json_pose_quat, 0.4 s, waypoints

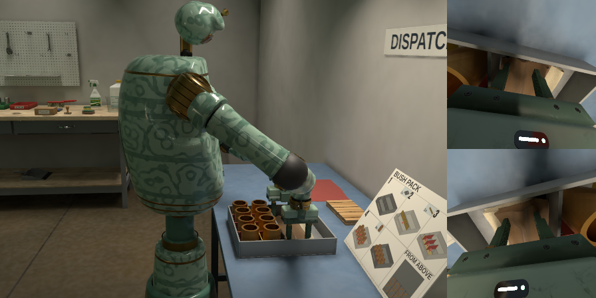R 387 -101 23, 1 0 -100, -100 -1 -1, 50. L 378 92 24, 0 -1 -100, 100 1 0, 47. Base. Camera 16 -1267 634, 10 96 -24, 100 -10 1
{"right": {"position": [0.387, -0.101, 0.023], "rotation": [0.003, -0.710, 0.704, -0.004], "gripper": 0.050}, "left": {"position": [0.378, 0.092, 0.024], "rotation": [0.002, 0.705, 0.710, -0.002], "gripper": 0.047}, "base": [0.000, 0.000, 0.000]}

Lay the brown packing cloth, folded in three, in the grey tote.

{"right": {"position": [0.387, -0.101, 0.040], "rotation": [-0.001, -0.710, 0.704, -0.001], "gripper": 0.049}, "left": {"position": [0.378, 0.092, 0.041], "rotation": [0.000, 0.704, 0.710, -0.005]}}
